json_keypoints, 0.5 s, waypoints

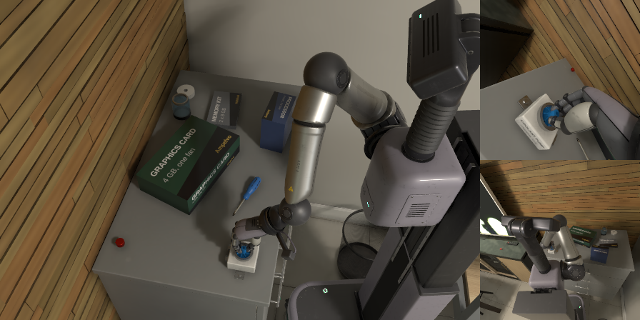R 418 62 51, 6 -2 -100, 98 -17 6, 2, tips 13 31 104, 20 49 106, 5 43 105, -8 36 47. Base. Camera 464 620 1048, -4 -64 -76, -100 5 1
{"arm": {"points": [410.5, 64.8, 170.3, 406.7, 64.2, 49.9, 428.4, 60.5, 51.3], "thumb": [13.0, 31.3, 104.1], "index": [19.8, 49.2, 105.6], "middle": [4.9, 42.8, 105.2], "ring": [-8.3, 36.1, 46.6]}, "base": [0.0, 0.0, 0.000]}

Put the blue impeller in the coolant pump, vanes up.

{"arm": {"points": [411.0, 64.3, 152.6, 406.9, 62.7, 32.3, 426.6, 59.4, 33.3], "thumb": [13.9, 44.2, 99.1], "index": [18.7, 41.1, 102.5], "middle": [4.9, 37.7, 101.1], "ring": [-8.3, 35.9, 46.8]}, "base": [-0.1, -0.1, 0.000]}
